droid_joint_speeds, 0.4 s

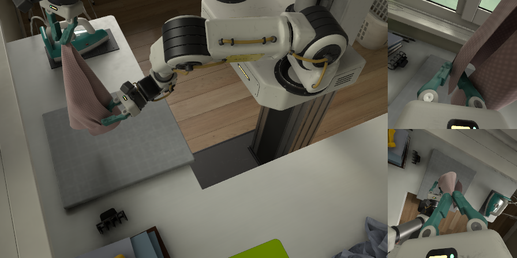R joints -32 22 -24 92 12 51 144, 541 -75 427, 30 6 -95, 62 -77 15, 1. L joints -10 77 32 102 31 -88 -29, 511 -22 172, 96 17 -25, 17 -99 0, 1. Torso joints 764. Camera 533 599 956, -24 -52 -82, -91 41 1

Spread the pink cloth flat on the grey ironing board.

[0.00, 0.00, 0.00, 0.00, 0.00, 0.00, 0.00, 1.00, 0.00, -0.01, 0.00, 0.01, 0.00, 0.00, 0.00, 1.00, 0.000]
